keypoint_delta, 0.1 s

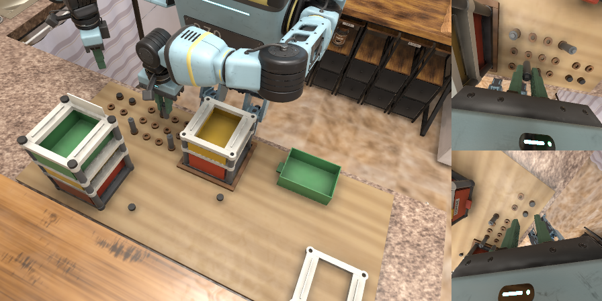R -332 647 737, 0 100 0, -34 0 94, 31. L -141 711 620, -1 100 -1, -90 0 43, 17. Base. Camera 845, 4 83 56, 100 -5 0

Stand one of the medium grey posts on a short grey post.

R500500500 L518448496516500493487500507 B500500500
